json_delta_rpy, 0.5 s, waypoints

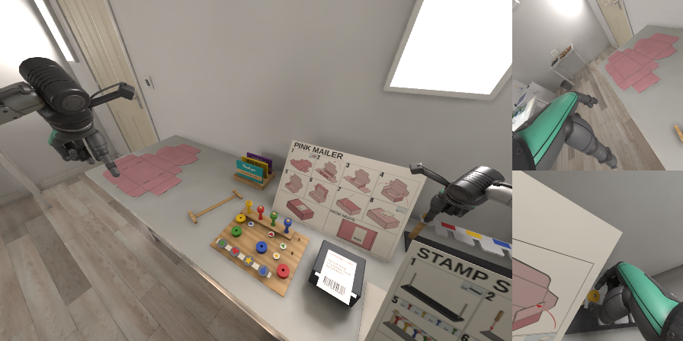R 562 -469 128, 2 1 -100, 69 -73 0, 15, tips 14 27 124, 15 68 124, 7 45 63, -10 43 56, -22 42 51. L 427 452 327, 1 0 -100, -42 -91 -1, 96, tips 15 12 123, 24 -106 124, 6 -107 125, -10 -40 66, -21 -39 59. Base. Head 9 31. Camera 121 13 570, 80 13 -58, 15 -99 -1

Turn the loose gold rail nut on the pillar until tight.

{"right": {"position": {"x": -0.3, "y": 0.1, "z": 0.0}, "rotation": {"roll": -0.2, "pitch": 0.1, "yaw": 33.9}, "grip": 0.14, "thumb": {"thumb_x": 0.2, "thumb_y": 0.5, "thumb_z": 0.3}, "index": {"index_x": 0.0, "index_y": -1.7, "index_z": 0.0}, "middle": {"middle_x": 0.0, "middle_y": 0.0, "middle_z": -0.1}, "ring": {"ring_x": -0.1, "ring_y": 0.2, "ring_z": 0.0}, "little": {"little_x": 0.4, "little_y": 0.0, "little_z": -0.1}}, "left": {"position": {"x": 0.0, "y": -0.1, "z": 0.1}, "thumb": {"thumb_x": 0.8, "thumb_y": -0.1, "thumb_z": -0.1}, "index": {"index_x": 0.1, "index_y": 0.0, "index_z": 0.1}, "middle": {"middle_x": -0.8, "middle_y": 0.4, "middle_z": -0.1}, "ring": {"ring_x": 0.0, "ring_y": 0.0, "ring_z": 0.1}, "little": {"little_x": 0.3, "little_y": 0.0, "little_z": 0.0}}, "base": {"forward": -0.1, "left": 0.0, "turn_left": 0.0}, "head": {"pan": -0.1, "tilt": 0.0}}
